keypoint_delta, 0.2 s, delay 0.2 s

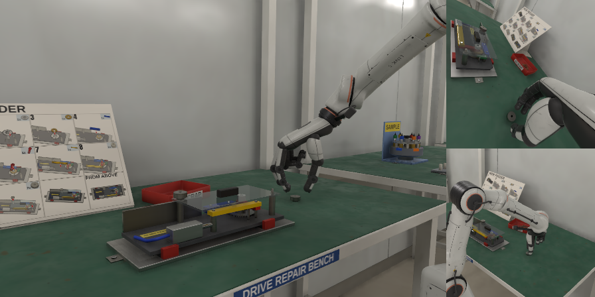R 207 216 979, -1 100 -1, -98 -1 20, 34, tips 21 39 176, 34 94 178, 9 94 178, -14 57 94, -30 56 84. Camera 259, 0 12 99, 100 0 0

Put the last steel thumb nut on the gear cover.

R499501498500500500500500500t500500500m500500500r500500500l500500500
